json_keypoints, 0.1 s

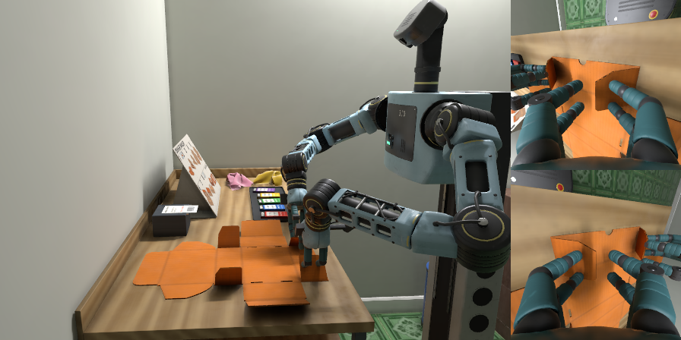R 387 -3 58, -2 54 -84, -3 84 54, 35, tips 18 -26 131, 19 25 131, -19 25 131, -19 -27 131. L 383 135 58, 1 -54 -84, -2 84 -54, 35, tips 19 26 131, 19 -25 131, -19 -25 131, -19 27 131. Base. Camera 555 1059 490, -3 -98 -22, -100 4 -1
{"right": {"points": [389.4, -67.9, 158.7, 387.8, -26.6, 42.7, 386.3, 19.8, 72.3], "thumb": [18.3, -26.1, 130.7], "index": [18.6, 25.2, 130.7], "middle": [-18.6, 25.2, 130.7], "ring": [-18.6, -26.8, 131.2]}, "left": {"points": [381.5, 199.4, 159.4, 382.3, 157.6, 43.6, 383.5, 111.4, 73.3], "thumb": [18.5, 25.7, 130.9], "index": [18.6, -25.5, 131.1], "middle": [-18.6, -25.5, 131.1], "ring": [-18.6, 26.8, 131.3]}, "base": [0.0, 0.0, 0.000]}

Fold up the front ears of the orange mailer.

{"right": {"points": [388.9, -64.7, 159.1, 387.5, -22.7, 43.4, 386.1, 23.2, 73.0], "thumb": [18.2, -25.8, 130.7], "index": [18.6, 25.5, 130.8], "middle": [-18.6, 25.5, 130.8], "ring": [-18.6, -25.1, 131.1]}, "left": {"points": [381.1, 196.0, 160.2, 381.9, 153.7, 44.7, 383.1, 107.8, 74.5], "thumb": [18.5, 26.2, 131.3], "index": [18.6, -25.4, 130.7], "middle": [-18.6, -25.4, 130.7], "ring": [-18.6, 25.1, 130.8]}, "base": [0.0, 0.1, 0.000]}
